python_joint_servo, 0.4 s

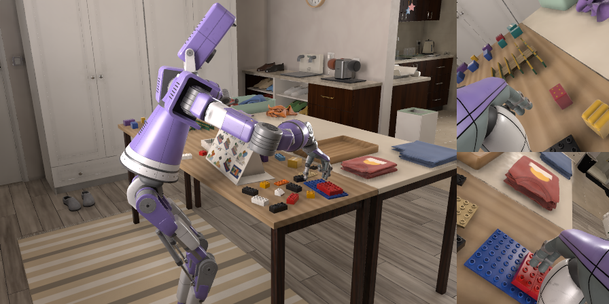R joints 82 54 -74 100 50 -61 45, 538 -225 868, -12 -1 -99, 99 11 -12, 78, tips 15 1 124, 23 93 125, 6 94 125, -10 40 66. L joints 102 80 -103 66 59 -69 102, 378 701 888, 0 0 -100, 21 -98 0, 96, tips 15 12 123, 21 -106 124, 4 -106 125, -13 -107 122. Torso joints 450. Base. Camera -250 -1687 1498, 26 92 -30, 96 -28 -3
right.servo_j([1.439, 0.948, -1.290, 1.754, 0.870, -1.063, 0.787])
right.gripper.move(0.078)
right.move_thumb(0.015, 0.001, 0.124)
right.move_index(0.023, 0.093, 0.125)
right.move_middle(0.006, 0.094, 0.125)
right.move_ring(-0.010, 0.040, 0.066)
left.servo_j([1.788, 1.402, -1.805, 1.152, 1.029, -1.210, 1.776])
left.gripper.move(0.096)
left.move_thumb(0.015, 0.012, 0.123)
left.move_index(0.021, -0.106, 0.124)
left.move_middle(0.004, -0.106, 0.125)
left.move_ring(-0.013, -0.107, 0.122)
torso.move(0.450)
base.move(0.000, 0.000, 0.000)

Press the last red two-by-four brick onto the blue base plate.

right.servo_j([1.383, 1.213, -1.285, 1.941, 1.099, -0.826, 0.369])
right.move_thumb(0.015, 0.000, 0.124)
right.move_middle(0.006, 0.093, 0.125)
right.move_ring(-0.010, 0.040, 0.065)
left.servo_j([1.787, 1.400, -1.806, 1.150, 1.030, -1.209, 1.776])
